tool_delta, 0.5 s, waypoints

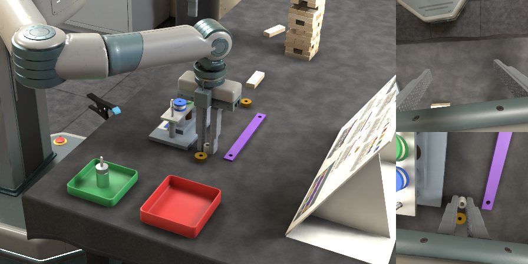R 41 825 1221, 0 100 0, 90 0 -43, 17. L 26 692 1731, 0 100 0, 34 0 94, 128. Camera 843, 1 54 84, 100 -2 0

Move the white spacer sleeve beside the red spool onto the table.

R500500495500499500517 L500500500
